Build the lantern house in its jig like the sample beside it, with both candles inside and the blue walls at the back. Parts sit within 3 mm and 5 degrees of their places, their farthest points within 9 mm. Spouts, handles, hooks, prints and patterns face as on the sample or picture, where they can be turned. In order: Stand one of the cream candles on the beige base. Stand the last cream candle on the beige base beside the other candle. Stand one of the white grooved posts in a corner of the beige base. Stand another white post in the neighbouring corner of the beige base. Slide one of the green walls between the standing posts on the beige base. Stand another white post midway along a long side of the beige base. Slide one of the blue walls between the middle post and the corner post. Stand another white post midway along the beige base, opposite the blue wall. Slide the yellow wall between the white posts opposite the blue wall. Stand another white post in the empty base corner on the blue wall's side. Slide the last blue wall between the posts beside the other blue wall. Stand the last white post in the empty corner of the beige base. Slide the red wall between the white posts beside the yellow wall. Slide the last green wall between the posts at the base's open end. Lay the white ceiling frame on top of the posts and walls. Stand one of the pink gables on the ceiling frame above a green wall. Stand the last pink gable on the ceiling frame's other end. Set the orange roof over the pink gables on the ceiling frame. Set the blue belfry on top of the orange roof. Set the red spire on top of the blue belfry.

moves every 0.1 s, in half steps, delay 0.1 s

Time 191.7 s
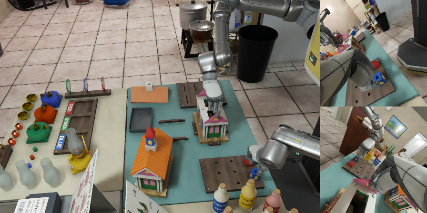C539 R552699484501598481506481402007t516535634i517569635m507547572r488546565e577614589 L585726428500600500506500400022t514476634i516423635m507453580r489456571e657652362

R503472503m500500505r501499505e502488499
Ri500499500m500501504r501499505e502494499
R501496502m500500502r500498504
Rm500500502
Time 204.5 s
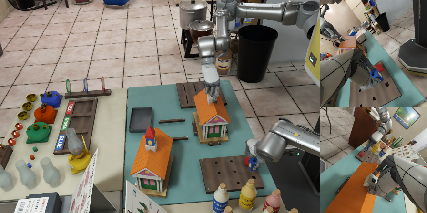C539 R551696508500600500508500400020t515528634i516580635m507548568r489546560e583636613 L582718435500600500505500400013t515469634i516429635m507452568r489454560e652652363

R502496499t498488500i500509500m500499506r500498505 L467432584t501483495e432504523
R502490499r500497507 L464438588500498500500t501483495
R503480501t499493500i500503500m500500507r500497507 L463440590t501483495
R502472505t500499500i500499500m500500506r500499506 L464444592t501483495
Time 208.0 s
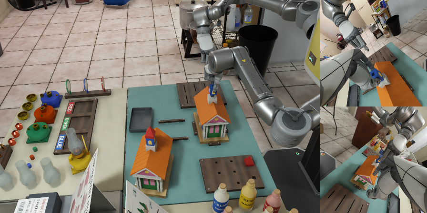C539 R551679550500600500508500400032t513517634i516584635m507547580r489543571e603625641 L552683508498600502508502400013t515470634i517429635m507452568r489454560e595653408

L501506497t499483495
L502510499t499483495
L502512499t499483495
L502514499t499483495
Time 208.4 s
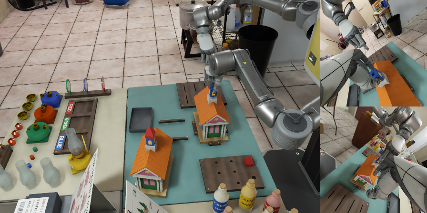C539 R551679550500600500508500400032t513517634i516584635m507547580r489543571e603625641 L551685507498600502509502400013t515470634i517429635m507452568r489454560e595654407

L502514499t499483495
L502508499t499483495
Lt499483496
Lt499483496
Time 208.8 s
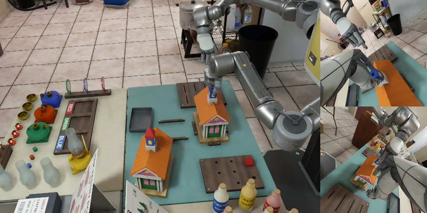C539 R551679550500600500508500400032t513517634i516584635m507547580r489543571e603625641 L551687507498600502509502400013t515470634i517429635m507452568r489454560e595655407

Lt499483495
Lt500485496i502514496
Lt500494499i501506499
L504500498t500501500i500499500
hold
Lt500501500
L502498499i500499500
R504498498 L502496499t500502500i500498500
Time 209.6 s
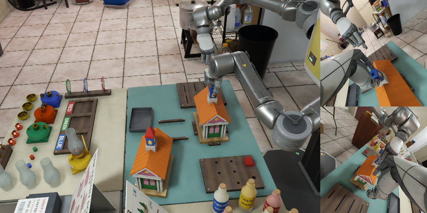C539 R551679550500600500508500400032t513517634i516584635m507547580r489543571e603625641 L551687507498600502509502400016t515472634i517427635m507452568r489454560e595655407

L502486499t499507500i500493500m500501502r500501502
L504472498t499507500i500493500m500501506r500501506
L506458493i499496500m500500506r500501506
L508450488501500497500m500500507r500501506
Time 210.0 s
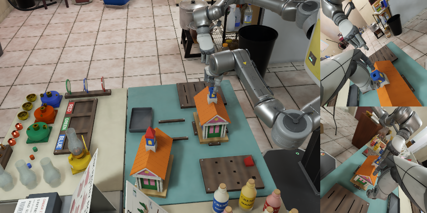C539 R551679550500600500508500400032t513517634i516584635m507547580r489543571e603625641 L552682507498600502509502400026t514478634i517420635m507453573r489455565e595653407

L516460471m500500506r500501505
L524482455m500501505r500501504
L535514436500502496500m500500502
L543536420499502494500m500500502
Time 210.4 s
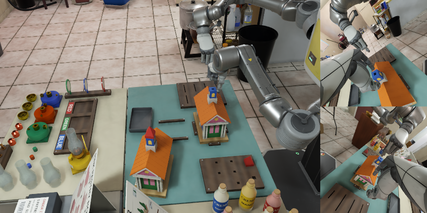C539 R551679550500600500508500400032t513517634i516584635m507547580r489543571e603625641 L557679496501600502508502400026t514479634i516420635m507453579r489456571e599651399

L547554414499502494500e562518431
L546562415499502494500
L545566417
L543568420498502495500
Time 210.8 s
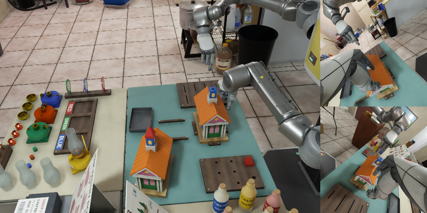C539 R551679550500600500508500400032t513517634i516584635m507547580r489543571e603625641 L565691481503600502508502400026t514479634i516420635m507453580r489456571e614655385

L544570422498502495500
L542570422499502494500
L542570422499502494500
L542570422498500495500
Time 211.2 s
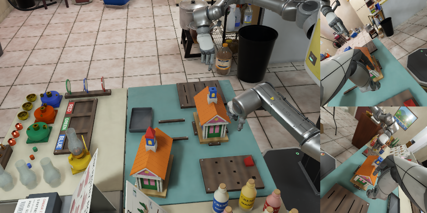C539 R551679550500600500508500400032t513517634i516584635m507547580r489543571e603625641 L574706464508600502506501400026t514479634i516420635m507453580r489456571e629658374

L541572425498500495500
L540570428498502495500
L533562442498502495500
L524552459
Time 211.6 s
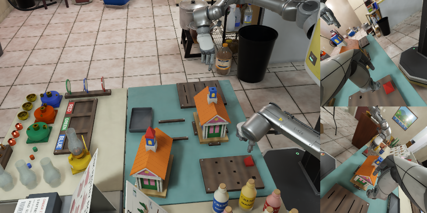C539 R551679550500600500508500400032t513517634i516584635m507547580r489543571e603625641 L583722448512599501506500400026t514479634i516420635m507453580r489456571e642660368

L512546477499500498500
L506546493t500498500
L503546501t501495500i500504500
L503548501t501495500
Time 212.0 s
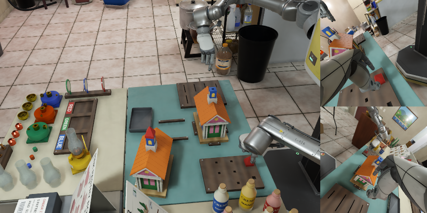C539 R551679550500600500508500400032t513517634i516584635m507547580r489543571e603625641 L584731446513599501506500400024t514477634i516421635m507453580r489456571e644664369

L501542502t501495500i500504500
L503534501t501496500i500504500
L503518501t501496500i500504500
Lt500501500i500504500
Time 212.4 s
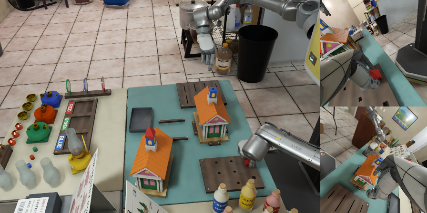C539 R551679550500600500508500400032t513517634i516584635m507547580r489543571e603625641 L584738446512599501506500400017t515473634i516426635m507453580r489456571e644668370

Lt500498500i500501500
Lt501493499i501505499m500500498r500500499
Lt501488497i501510497m500500496r500500497
Lt501486496i501512497
Lt501486496m500500497r500500497
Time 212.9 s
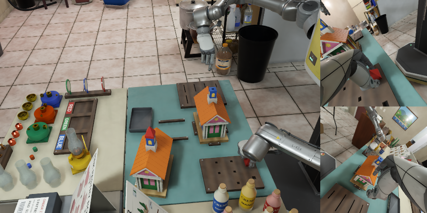C539 R551679550500600500508500400032t513517634i516584635m507547580r489543571e603625641 L584738446512599500506500400016t515472634i516427635m507453577r489456568e644668370

L503492501t501487497m500500497r500500497
L501480502t501487497m500500497r500500497
L498458505t501487497i502512497m500500497r500500497
L497438512t501487497m500500497r500499497
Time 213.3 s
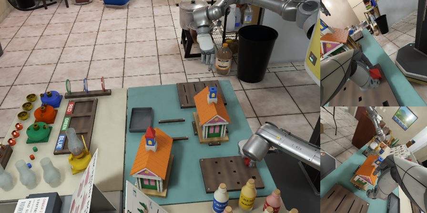C539 R551679550500600500508500400032t513517634i516584635m507547580r489543571e603625641 L583734446512599501506500400016t515472634i516427635m507453573r489456565e644666369

L490422526t501487497m500500497r500499497e472470501
L479414542t501487497m500500497e456470508
L471414554t501487497m500499497r500499498
L468418562t501487497
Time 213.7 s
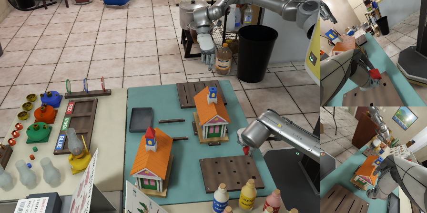C539 R551679550500600500508500400032t513517634i516584635m507547580r489543571e603625641 L580719452512599500506500400016t515472634i516427635m507453570r489455562e636660371

L467422565t501487497m500499498r500499499
L465426570t501487497r500499499
L464430573t501487497
L462434573t501487497
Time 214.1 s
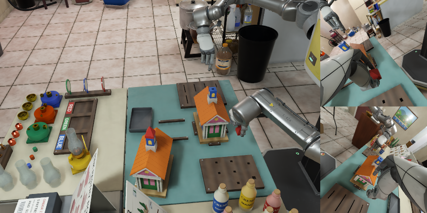C539 R551679550500600500508500400032t513517634i516584635m507547580r489543571e603625641 L573703467512599500506500400016t515472634i516427635m507452567r489454560e622657378

L462434573t501487497
L461436576t501487497
L461436576t501487497
L463436575t501487497
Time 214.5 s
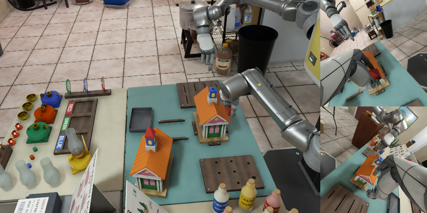C539 R551679550500600500508500400032t513517634i516584635m507547580r489543571e603625641 L564690482513599500505500400016t515472634i516427635m507452567r489454560e607654391

L463436575t500488497
L461440576t500488497
L463450571t500487497
L469462564t500487497
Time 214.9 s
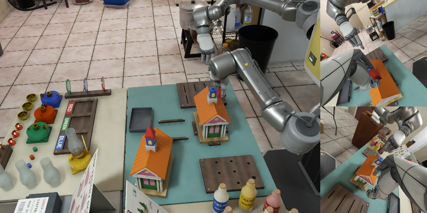C539 R551679550500600500508500400032t513517634i516584635m507547580r489543571e603625641 L555677499513599500505500400016t515472634i516427635m507452567r489454560e595648405

L479484546t500487497
L486502528t500488497
L494516511t500488497
L501520502t500488497
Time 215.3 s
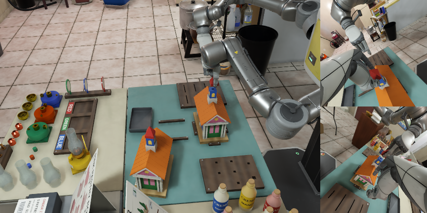C539 R551679550500600500508500400032t513517634i516584635m507547580r489543571e603625641 L551675508513599500506499400016t515472634i516427635m507452567r489454560e591647412

L504516498t500487497
Lt500487497e500498500
Lt500488497
Lt500488497
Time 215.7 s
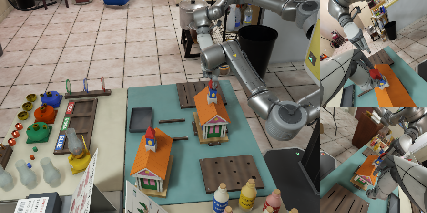C539 R551679550500600500508500400032t513517634i516584635m507547580r489543571e603625641 L551678508512599500506500400016t515472634i516427635m507452567r489454560e591648412

Lt500488497
L503500497t500488497
Lt500488497
L505502496503500501500t500488497
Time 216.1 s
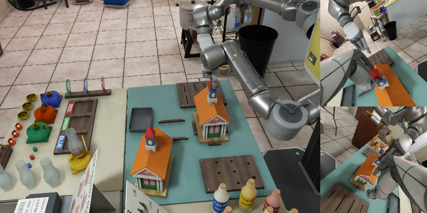C539 R551679550500600500508500400032t513517634i516584635m507547580r489543571e603625641 L551678508512599501506500400016t515472634i516427635m507452567r489454560e591648412

L503506497t500488497
L503510497t500488497
L502512499t500488497
L502512499t500488497
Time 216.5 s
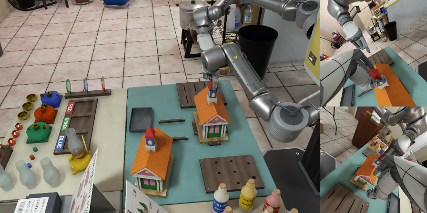C539 R551679550500600500508500400032t513517634i516584635m507547580r489543571e603625641 L551681507512599502506501400016t515472634i516427635m507452567r489454560e592650411

L502512499t500488497
L504508498t500488497
Lt500488497
Lt500488497
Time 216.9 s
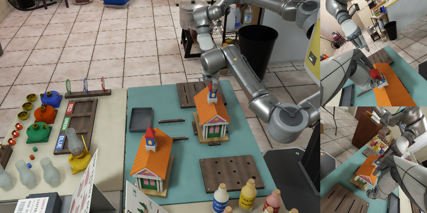C539 R551679550500600500508500400032t513517634i516584635m507547580r489543571e603625641 L551682507512599502506501400016t515472634i516427635m507452567r489454560e592651411

Lt500488497
Lt500490498i502511498
Lt500496499i501504499
L502500499t500501500i499500500
Li500499500
Lt500501500
L504498498i500499500
L504494498t500502500i500498500
L504484498t499507500i500493500m500501503r500501502
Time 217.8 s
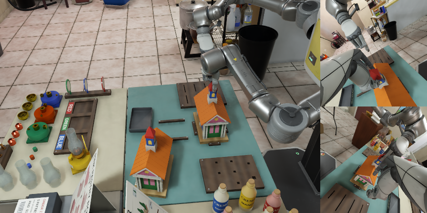C539 R551679550500600500508500400032t513517634i516584635m507547580r489543571e603625641 L551682507512599502506501400020t515474634i516424635m507452567r489454560e592650411

L502474499m500501506r500501506
L502458499i500496500m500501506r500502508
L501444497m500500507r500502507
L502444495m499500506r500501505
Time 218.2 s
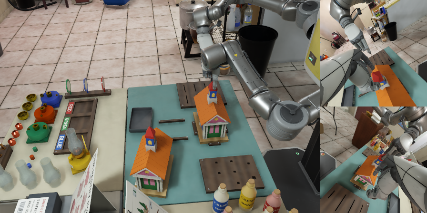C539 R551679550500600500508500400032t513517634i516584635m507547580r489543571e603625641 L551674507512599502506501400028t514480634i516418635m507453575r489456568e591646411

L504458489m499500505
L506470469
L508476444m500500502r500500501
L512480418
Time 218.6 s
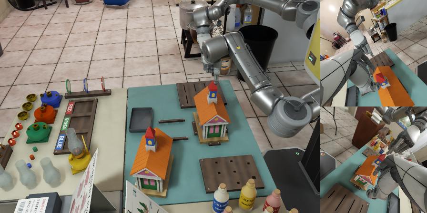C539 R551679550500600500508500400032t513517634i516584635m507547580r489543571e603625641 L552666499512599502506501400029t514481634i516418635m506453580r489456571e593642407

L516482401
L514484393
L514488391e547486438
L512492399
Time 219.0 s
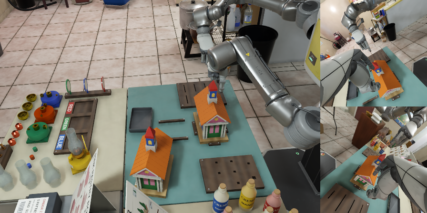C539 R551679550500600500508500400032t513517634i516584635m507547580r489543571e603625641 L554664480511599502506501400029t514481634i516418635m506453580r489456571e603641393

L513496409
L511504436
L507508462
L504508483497500499500
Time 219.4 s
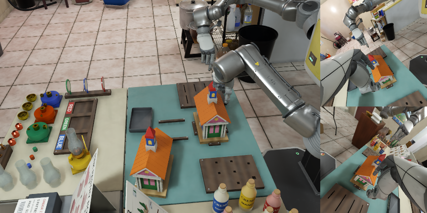C539 R551679550500600500508500400032t513517634i516584635m507547580r489543571e603625641 L555664466511599502506502400029t514481634i516418635m506453580r489456571e610640385

hold
hold
hold
hold
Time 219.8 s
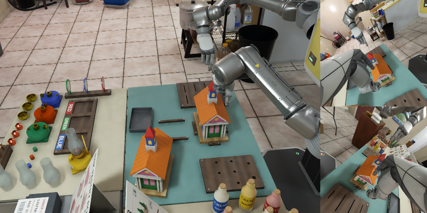C539 R551679550500600500508500400032t513517634i516584635m507547580r489543571e603625641 L555665465512599501506500400029t514481634i516418635m507453580r489456571e611640384

hold
hold
L503500503
hold
L503498501
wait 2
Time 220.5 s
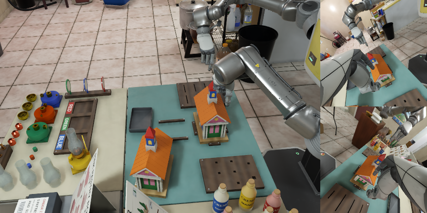C539 R551679550500600500508500400032t513517634i516584635m507547580r489543571e603625641 L555665465512599501506500400029t514481634i516418635m507453580r489456571e611640384

hold
hold
hold
hold
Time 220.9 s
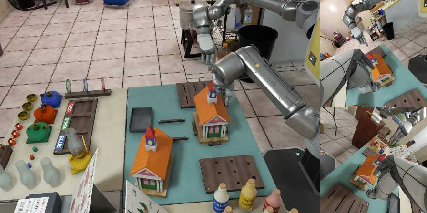C539 R551679550500600500508500400032t513517634i516584635m507547580r489543571e603625641 L555665465512599501506500400029t514481634i516418635m507453580r489456571e611640385

hold
hold
hold
hold
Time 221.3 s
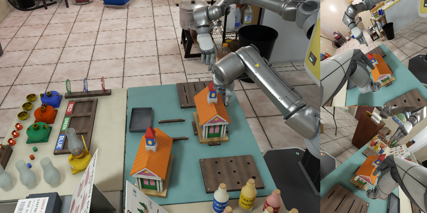C539 R551679550500600500508500400032t513517634i516584635m507547580r489543571e603625641 L555665465512599501506500400029t514481634i516418635m506453580r489456571e611640385

done
